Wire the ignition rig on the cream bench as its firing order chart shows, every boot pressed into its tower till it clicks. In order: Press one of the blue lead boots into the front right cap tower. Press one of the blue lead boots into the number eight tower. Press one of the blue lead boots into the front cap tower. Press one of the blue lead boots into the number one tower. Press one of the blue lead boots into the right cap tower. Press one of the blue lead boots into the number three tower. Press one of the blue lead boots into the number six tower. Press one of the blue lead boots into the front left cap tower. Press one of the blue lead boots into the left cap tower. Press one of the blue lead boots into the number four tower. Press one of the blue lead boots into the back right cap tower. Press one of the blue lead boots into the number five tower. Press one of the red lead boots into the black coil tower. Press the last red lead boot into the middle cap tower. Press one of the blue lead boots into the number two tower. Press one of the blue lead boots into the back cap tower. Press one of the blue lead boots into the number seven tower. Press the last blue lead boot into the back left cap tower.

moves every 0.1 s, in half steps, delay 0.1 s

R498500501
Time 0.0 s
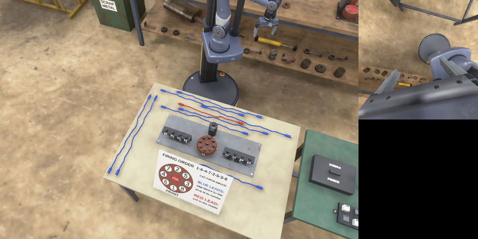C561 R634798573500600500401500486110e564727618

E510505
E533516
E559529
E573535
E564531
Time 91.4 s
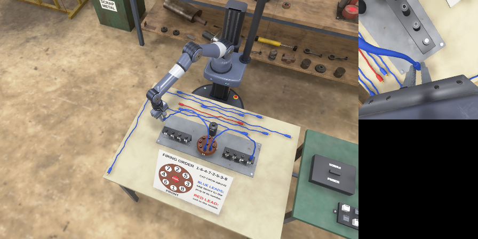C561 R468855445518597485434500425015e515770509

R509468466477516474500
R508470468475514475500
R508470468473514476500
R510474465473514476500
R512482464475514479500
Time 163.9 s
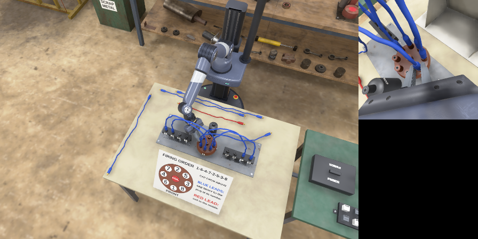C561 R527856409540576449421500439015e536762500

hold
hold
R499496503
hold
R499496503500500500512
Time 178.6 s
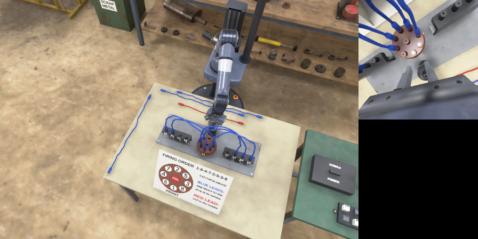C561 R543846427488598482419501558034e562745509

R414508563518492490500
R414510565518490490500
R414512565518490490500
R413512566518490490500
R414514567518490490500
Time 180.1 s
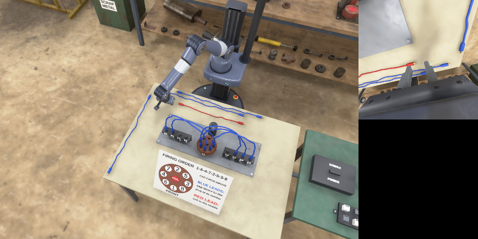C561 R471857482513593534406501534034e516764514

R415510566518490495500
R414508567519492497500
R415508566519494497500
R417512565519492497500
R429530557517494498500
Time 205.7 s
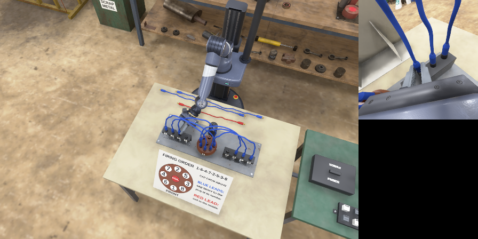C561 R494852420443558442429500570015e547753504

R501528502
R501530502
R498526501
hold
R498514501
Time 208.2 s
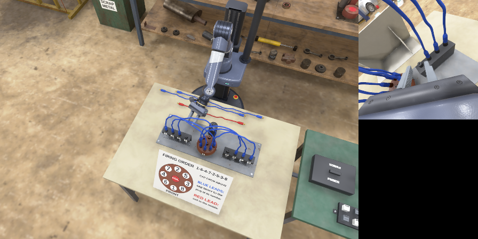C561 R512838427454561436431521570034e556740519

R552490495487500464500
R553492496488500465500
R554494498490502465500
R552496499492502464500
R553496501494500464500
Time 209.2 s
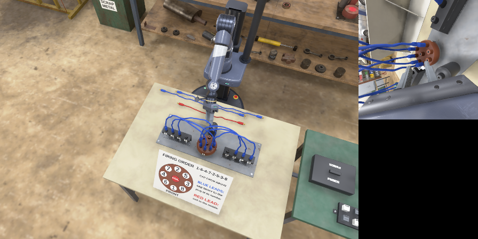C561 R541836426495568427465568565034e560735526

R552506515505502463500
R551510518508502464500
R551514518510502465500
R552516520511502467500
R549518523514502467500
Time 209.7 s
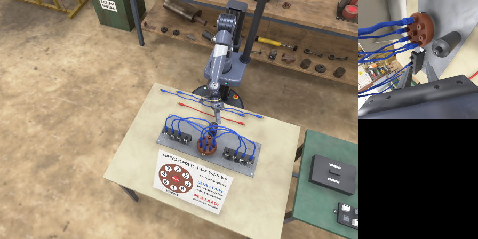C561 R555838429517570430491572569034e560735526

R548522526516504466500
R546524525517504468500
R547526527519504467500
R545528528520502469500
R542528532520502471500
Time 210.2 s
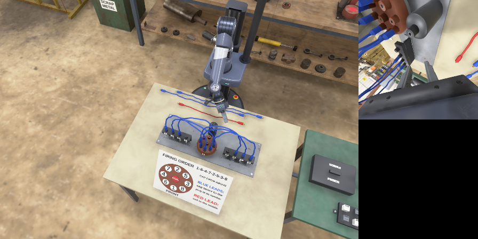C561 R570845436539571441516558580034e560738521

R540530533523504471500
R539530534524504473500
R537530535524504473500
R537528535524504473500
R537530535527504474500
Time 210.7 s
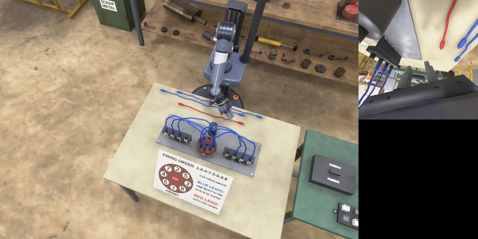C561 R581854445555570455532533589034e559742514

R535530536527504474500
R533536536526504477500
R531544536524504478500
R524550528520504482500
R510552515
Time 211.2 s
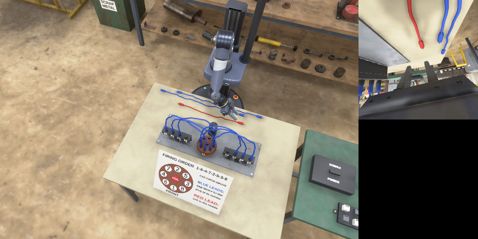C561 R590863453568565467539506592034e558748506

R501540506
R499520503
R499504503
hold
hold
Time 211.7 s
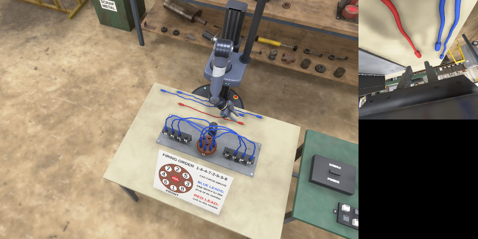C561 R591871455570564469540500592034e556754500

hold
hold
R498498501
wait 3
R524516494500496500500
R546534489500492500500
R546542489500492500500
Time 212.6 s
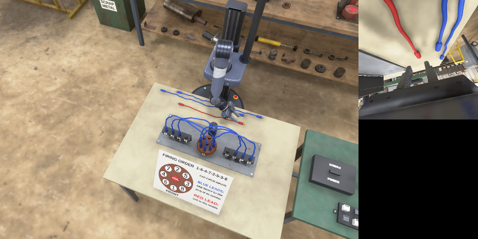C561 R595874453571564471538500593034e557755498

R530538493500494500500
R519532497
R511524499
R505516502
R501508502
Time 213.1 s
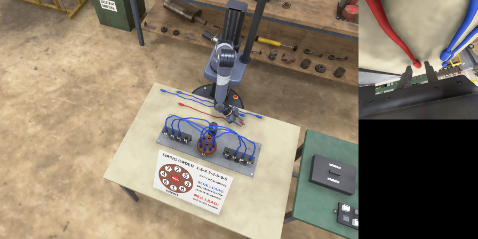C561 R601883451572564474534500594034e562764490

hold
hold
R499498503500500500466
hold
hold
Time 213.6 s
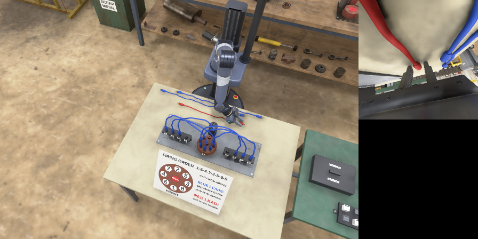C561 R601884452572564474534500594021e562765490

hold
hold
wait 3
R496480500
R492458498500498504500
R478446494504494516500
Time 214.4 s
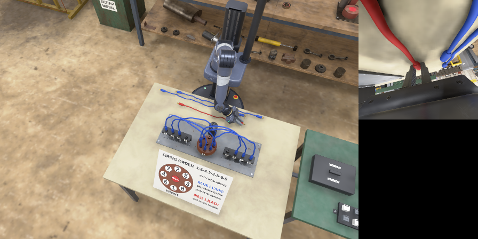C561 R601882451572564474534500594015e562763491

R465444490510492527500
R456450485511490533500
R452460483510488535500
R448460480509488538500
R446458479508490536500
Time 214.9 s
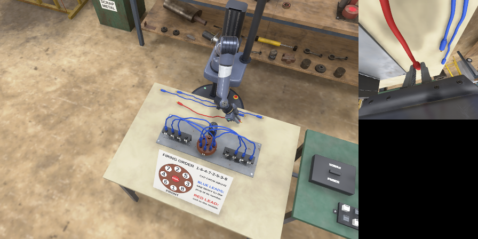C561 R591868448554583486526500597015e564749504

R443454479508490536500
R441452480507490537500
R441450480507490537500
R441450480507490537500
R440450478505490538500
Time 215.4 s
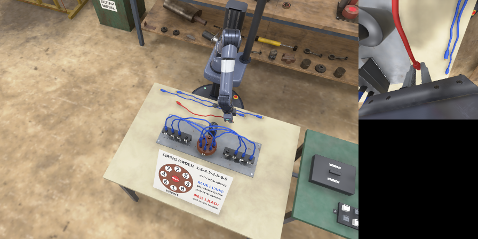C561 R577857443526596495518500598015e566745509

R440450478505490538500
R441452480504488537500
R444454480504488537500
R451458481504490537500
R459466483502490538500
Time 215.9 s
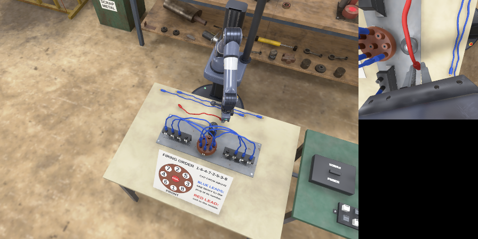C561 R560843436492600500509500600015e568744510

R467476490500490538500
R477482495500492538500
R485486497501496540500
R491492500501496540500
R492504502499496537500
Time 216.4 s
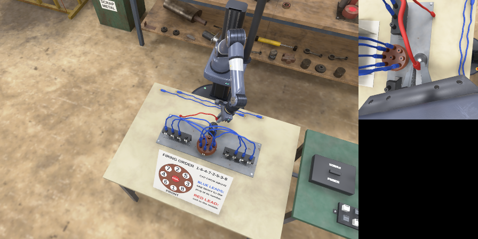C561 R552837433458591501502500600015e573745508

R488512504498496535500
R483518502499498523500
R483522502499500512500
R488514502500500504500
hold
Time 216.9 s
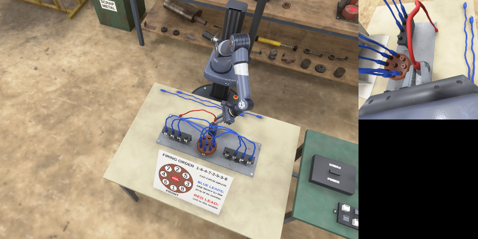C561 R549841433436577499500500600015e578749504

hold
hold
hold
hold
hold
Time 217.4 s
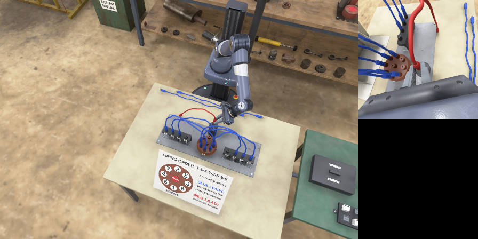C561 R549841433436577500499500600015e578749503

hold
hold
R499508507
R497516511
R499516510
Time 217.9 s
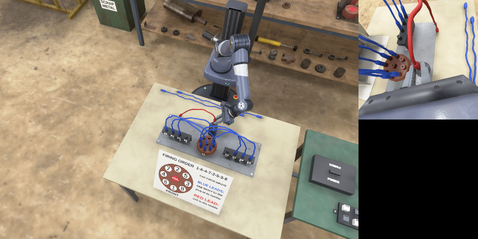C561 R549842434436577500500500600015e578749503

R498514505
R499512503
R498510501
R499506503
hold
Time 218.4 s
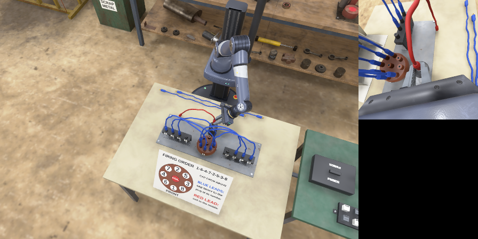C561 R549846434436577500500500600015e578751502

hold
hold
hold
R499514503
R500524504
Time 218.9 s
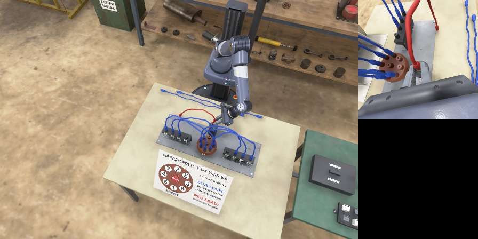C561 R549846434436576499499500600015e578751502

R500526504
R499528503
R499522503
hold
R499514503
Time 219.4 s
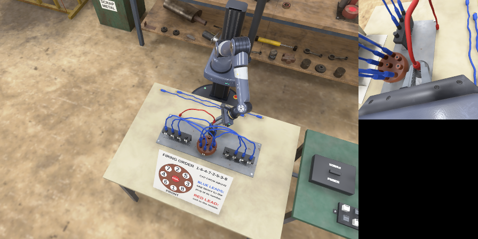C561 R549849434434575499499501600015e579752500

R499504503
R499500503
R499498503
R499496503
hold
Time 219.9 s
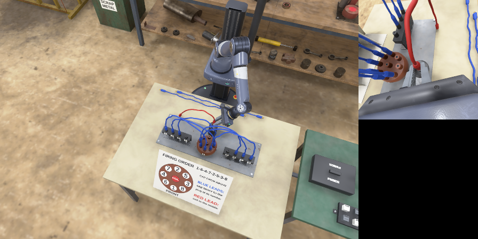C561 R549849434436576499499500600015e578752501

hold
R499498503500500500512
hold
hold
hold
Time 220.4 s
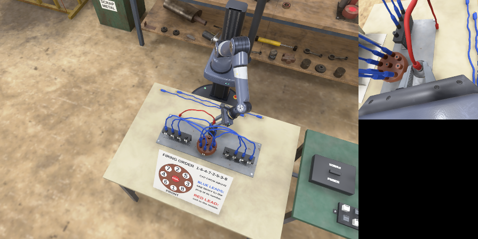C561 R549848434436577499499500600027e578752501

R506494503
R515486503
R529470503
R540456503
R543448508501496497507
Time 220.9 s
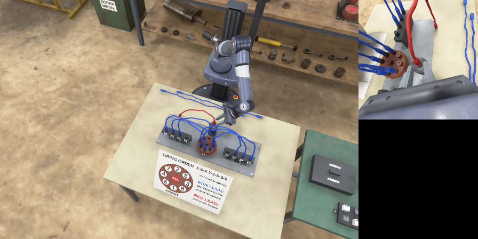C561 R553844435436577499499500600027e580750502

R536446517501486493500
R519456526501476488500
R498478535501470486500
R482496537503466485500
R476504536504464486500
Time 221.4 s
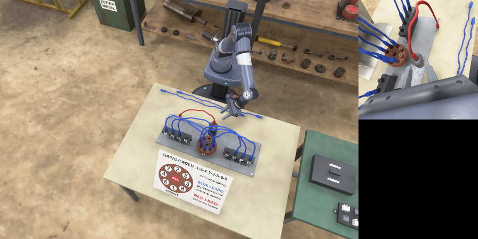C561 R559834440444582489480500598034e580741515

R472506533504466486500
R470506532506466485500
R466504530508466485500
R461502525508466486500
R459502520508464489500
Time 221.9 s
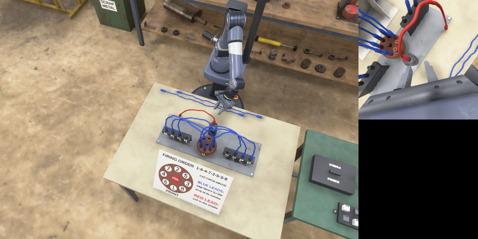C561 R551836449461589477449500586034e573734528

R455504518506464490500
R452504517507464492500
R452506517506464494500
R452506517506462494500
R452506517507462496500
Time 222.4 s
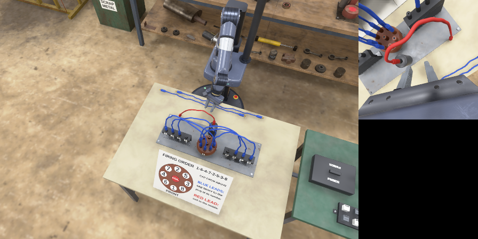C561 R539838453477593472423500564034e566731535

R452506517505462497500
R454508516505462497500
R454508516505462497500
R454508516504462500500
R453508519504462500500
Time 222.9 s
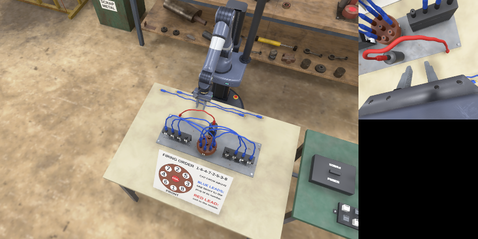C561 R526840457490595471406501533034e559732535

R453506519504462500500
R450504518504462500500
R449502519503462501500
R449500519503462501500
R447500520502460499500
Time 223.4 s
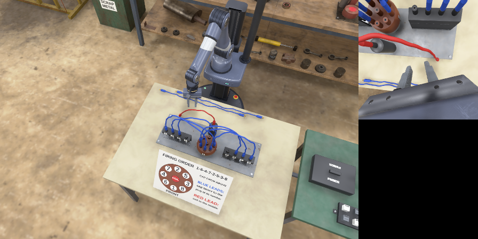C561 R513841462501596473400500498034e552734534

R447500520500462500500
R447500520500462500500
R448510521500462500500
R450528520500464500500
R460542515499472503500
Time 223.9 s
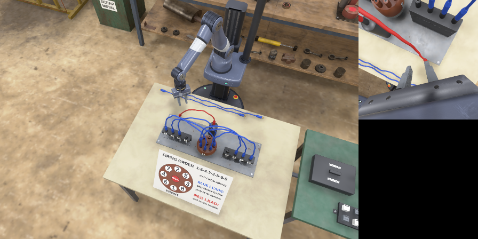C561 R499843468510596476407501463034e542737532

R480548509498486501500
R493536504500496500500
R497518504
hold
hold
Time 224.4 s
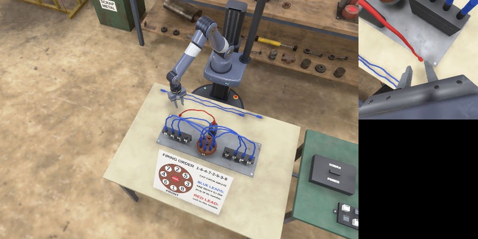C561 R494852469513596477411500454034e534742528

hold
hold
R498532505495502503500
R496566509490504503500
R493582513488506502500
R493582513486506503500
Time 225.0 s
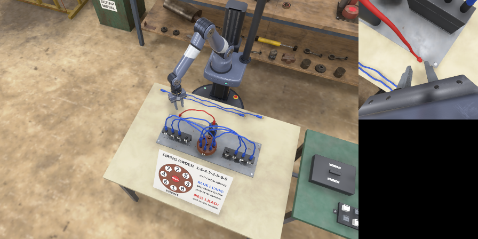C561 R494861470511595472410497456034e532744527

R495578507488506504500
R498570501490504503500
R501550493
R505530488
R507512487
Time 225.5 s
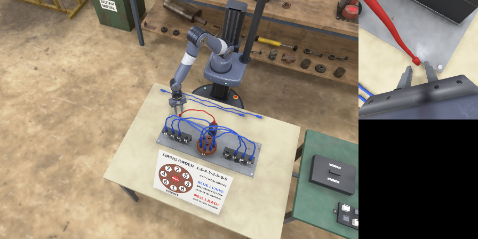C561 R493879470508593464409492460034e522753522

R506506490
R503500494
hold
hold
hold
R502500499
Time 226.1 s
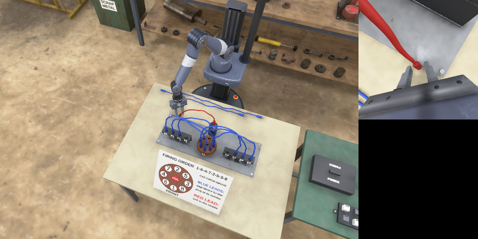C561 R494880468508593464409492460034e522754519

R501500497500500500466
R501500497
hold
hold
hold
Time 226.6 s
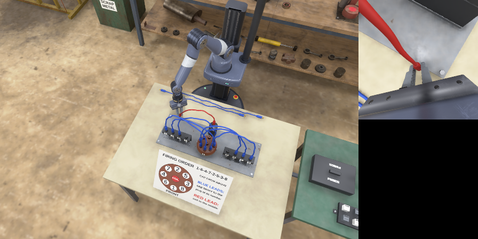C561 R494880467508593464409492460016e522754519

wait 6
R501500502
hold
hold
R501480506
R505460504497500499500
R524448478491500496500
R548448446488500491500
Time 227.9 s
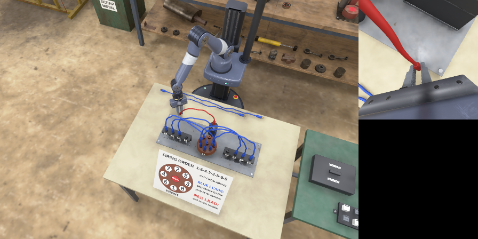C561 R496874466509592461409492460015e526750521

R562454425487500489500
R564460420488502491500
R564460417492502493500
R564458417493502495500
R563460418493500495500
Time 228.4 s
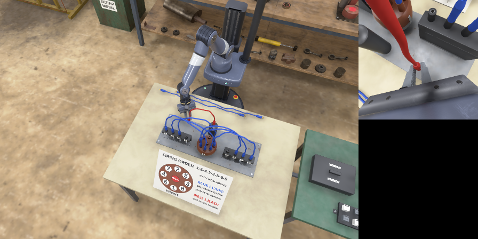C561 R511863446514587454408495462015e534748518

R564462420494500494500
R565464419494500494500
R566464421494498494500
R560462422492502493500
R555460420490508494500
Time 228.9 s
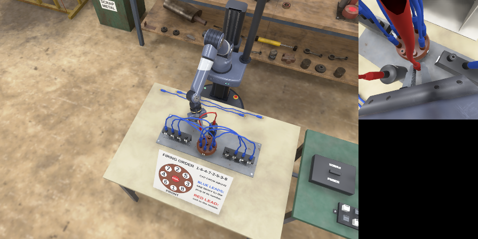C561 R528853424519584449408498462015e544748511

R543462420486514492500
R529472427485518492500
R516494450488514495500
R508512473
R501512490497502499500
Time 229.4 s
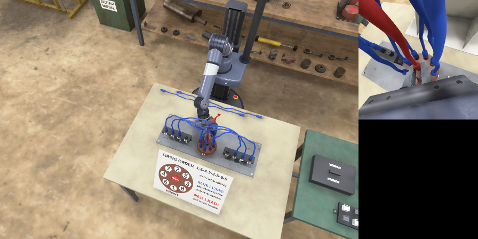C561 R537848406517577439404500473015e550751505

hold
hold
hold
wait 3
R499496503
hold
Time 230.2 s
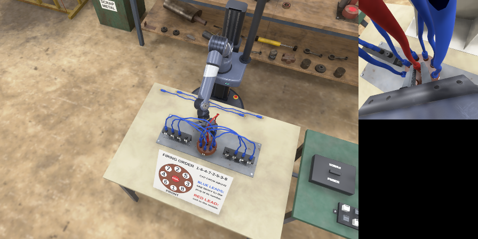C561 R537849405517577439404500473015e550752504

hold
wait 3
R501506502
R502514504
R502516504
R500514504
